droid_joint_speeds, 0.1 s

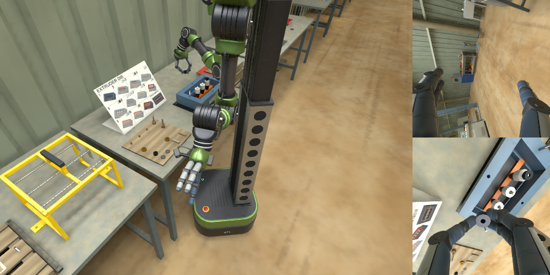R joints 59 -20 131 29 -96 128, 243 -414 1065, -15 6 -99, -99 -3 14, 15, tips 0 -16 144, 12 17 146, -12 16 147. L joints 68 -5 135 0 -100 0, 260 663 1246, 36 87 -34, -13 -32 -94, 126, tips 0 75 145, 12 -74 147, -12 -74 147. Torso joints 833. Base. Camera 252 1067 1846, -8 -73 -68, -100 10 1

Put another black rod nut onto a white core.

[0.64, -0.08, 0.29, -0.10, 0.04, 0.44, 1.00, 0.000, 0.000, 0.000, 0.000, 0.000, 0.000, 0.000, 0.000, 0.000, 0.00, 0.00, 0.00, 0.00, 0.00, 0.00, 0.00, 0.000, 0.000, 0.000, 0.000, 0.000, 0.000, 0.000, 0.000, 0.000, 0.000, 0.000, 0.000, 0.00]
